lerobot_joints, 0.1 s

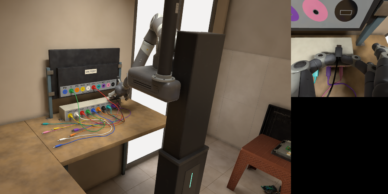R joints 38 72 21 103 1 -38 73, 701 -161 92, 71 -3 -70, -4 -100 0, 12, tips 0 -21 160, 30 94 177, 0 14 161, -30 94 177. Torso joints 983. Base. Camera -623 775 675, 69 -65 -33, -66 -74 8
{"j1.pos": 38.4, "j2.pos": 72.4, "j3.pos": 21.2, "j4.pos": 103.0, "j5.pos": 0.9, "j6.pos": -38.3, "j7.pos": 72.7, "grip.pos": 8, "thumb_x.pos": 0.0, "thumb_y.pos": -21.0, "thumb_z.pos": 159.5, "index_x.pos": 30.3, "index_y.pos": 94.2, "index_z.pos": 176.5, "middle_x.pos": 0.0, "middle_y.pos": 13.9, "middle_z.pos": 161.3, "ring_x.pos": -30.3, "ring_y.pos": 93.7, "ring_z.pos": 176.6, "t1.pos": 982.6, "forward.pos": 0.0, "left.pos": 0.0, "turn_left.pos": 0.0}

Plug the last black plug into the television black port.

{"j1.pos": 42.4, "j2.pos": 77.4, "j3.pos": 23.8, "j4.pos": 103.9, "j5.pos": -1.6, "j6.pos": -50.2, "j7.pos": 75.0, "grip.pos": 12, "thumb_x.pos": 0.0, "thumb_y.pos": -25.0, "thumb_z.pos": 159.5, "index_x.pos": 30.3, "index_y.pos": 94.1, "index_z.pos": 176.8, "middle_x.pos": 0.0, "middle_y.pos": 17.9, "middle_z.pos": 161.3, "ring_x.pos": -30.3, "ring_y.pos": 93.0, "ring_z.pos": 177.3, "t1.pos": 982.6, "forward.pos": 0.1, "left.pos": 0.0, "turn_left.pos": 0.0}
